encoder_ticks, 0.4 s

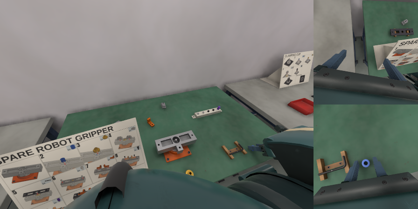R joints 77 120 -126 102 -73 15 -32, 196 -599 877, 48 -6 -87, -10 -99 1, 41. L joints 134 123 -107 120 -91 91 -17, 305 498 1113, 47 -15 -87, -29 -96 0, 110. Torso joints 488. Base. Head -17 43. Camera 109 -24 1421, 70 -22 -68, -29 -96 0
2928,3411,609,3211,1220,2215,1689,41,3568,3447,827,3414,1013,3079,1860,110,488,0,0,2048,1853,2537

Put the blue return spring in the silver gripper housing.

2931,3409,603,3207,1222,2212,1686,1,3568,3447,827,3414,1013,3079,1860,110,488,0,0,2048,1854,2537
